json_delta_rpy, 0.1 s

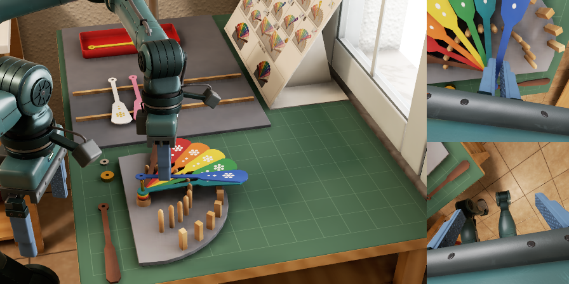R 385 -158 196, 0 0 -100, 0 -100 0, 110. L 491 111 83, 3 -17 -99, 14 -98 17, 9. Base. Camera 715 -800 808, -12 81 -58, 99 15 0

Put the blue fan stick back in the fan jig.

{"left": {"position": {"x": 0.4, "y": 0.2, "z": -1.6}, "grip": 0.00}}
